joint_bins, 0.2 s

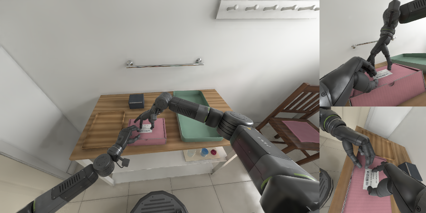R joints 68 19 -76 82 77 -64 -8, 476 23 94, -15 -9 -98, 38 91 -14, 77, tips 15 33 124, 24 101 126, 4 150 106, -17 142 101, -38 123 85. L joints 12 45 -50 116 134 25 -71, 439 87 92, 52 -56 -64, -76 4 -65, 12, tips 16 -34 124, 23 -61 126, 6 -61 125, -10 -40 66, -21 -39 60. Torso joints 317. Base. Head -5 42. Camera 86 -6 633, 72 -7 -69, -9 -100 0

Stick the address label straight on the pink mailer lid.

127 135 130 132 130 127 125 202 128 128 128 128 128 128 128 128 128 128 128 128 128 128 128 128 128 128 128 128 128 128 54 127 129 129 128 128 128 128 128 128 128 128 128 128 128 128 128 128 128 128 128 128
